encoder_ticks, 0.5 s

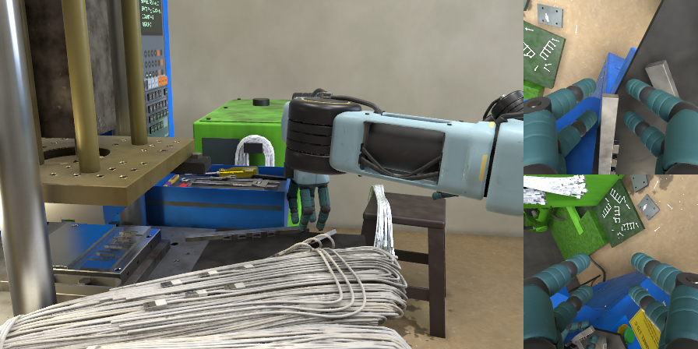R joints 119 56 -121 137 52 -62 -98, 477 -148 72, 66 12 -74, -73 -13 -67, 38, tips 19 -27 132, 19 27 131, -19 27 131, -19 -27 131. L joints 93 26 -95 71 94 -88 22, 565 137 23, -1 0 -100, -93 38 1, 27, tips 18 22 131, 19 -22 131, -19 -22 131, -19 21 131. Torso joints 477. Camera -119 763 376, 77 -58 -27, -60 -80 0
3398,2689,672,3606,2644,1343,938,38,19,-27,132,19,27,131,-19,27,131,-19,-27,131,3106,2344,968,2854,3115,1051,2303,27,18,22,131,19,-22,131,-19,-22,131,-19,21,131,477

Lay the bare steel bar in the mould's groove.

3397,2689,672,3604,2645,1343,937,38,19,-27,132,19,27,131,-19,27,131,-19,-27,131,3092,2341,965,2848,3108,1062,2304,25,18,19,132,19,-19,131,-19,-19,131,-19,19,131,477
